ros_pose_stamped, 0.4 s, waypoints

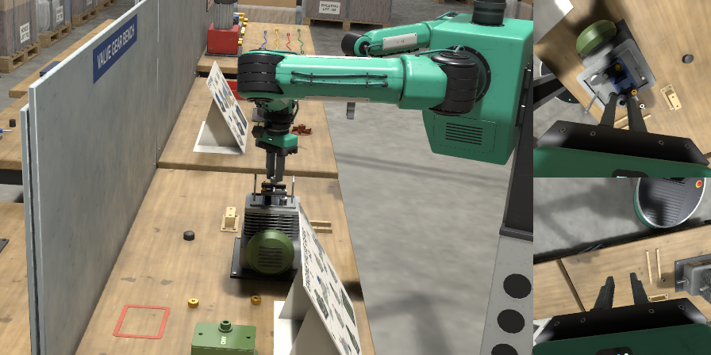R 463 -333 325, -1 1 -100, -36 93 1, 28. L 530 79 235, -1 -1 -100, 94 -34 -1, 20. Base. Camera -214 1908 933, 36 -87 -34, -91 -41 6
right_pose: {position: {x: 0.4632, y: -0.3330, z: 0.3247}, orientation: {x: 0.182, y: -0.983, z: -0.003, w: 0.003}}
right_gripper: {position: 0.0284}
left_pose: {position: {x: 0.5299, y: 0.0786, z: 0.2346}, orientation: {x: 0.820, y: 0.573, z: -0.007, w: 0.001}}
left_gripper: {position: 0.0201}
base: {forward: 0.0000, left: 0.0000, turn_left: 0.000}

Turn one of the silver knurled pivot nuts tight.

right_pose: {position: {x: 0.4634, y: -0.3330, z: 0.3245}, orientation: {x: 0.182, y: -0.983, z: -0.003, w: 0.003}}
left_pose: {position: {x: 0.5319, y: 0.0793, z: 0.2338}, orientation: {x: 0.991, y: 0.137, z: -0.003, w: 0.000}}
left_gripper: {position: 0.0003}
